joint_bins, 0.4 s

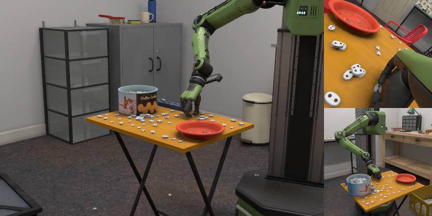R joints -45 59 111 -29 70, 313 -401 -2, 9 2 -100, 97 -23 8, 8, tips 18 30 107, 18 62 108, 7 43 66, -10 41 58. Torso joints 571. Base. Camera 1881 103 444, -90 -36 -24, -38 93 1

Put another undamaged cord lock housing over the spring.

130 125 126 129 125 0 128 126 129 128 129 129 128 129 127 128 129 127 149 128 128 128
